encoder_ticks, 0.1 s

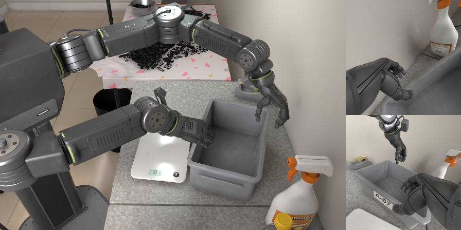R joints 90 -19 -90 60 -102 43 -125, 465 338 151, -24 40 -88, 79 61 6, 41, tips 13 13 105, 18 66 105, 3 66 105, -10 67 102, -23 68 92. L joints 114 72 -117 71 94 -54 28, 574 526 150, 1 -22 -98, -91 -41 8, 42, tips 13 -12 105, 18 -67 105, 3 -67 105, -11 -67 102, -23 -69 92. Torso joints 708. Camera 834 -103 737, -54 51 -67, 69 72 -1
3073,1835,1021,2735,885,2534,631,41,13,13,105,18,66,105,3,66,105,-10,67,102,-23,68,92,3344,2863,716,2861,3122,1429,2367,42,13,-12,105,18,-67,105,3,-67,105,-11,-67,102,-23,-69,92,708

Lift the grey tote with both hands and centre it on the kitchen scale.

3045,1834,998,2731,866,2509,635,30,13,19,105,18,61,105,3,61,105,-10,61,102,-23,64,92,3309,2865,712,2864,3121,1468,2372,33,13,-17,105,18,-62,105,3,-62,105,-11,-62,102,-23,-64,92,708
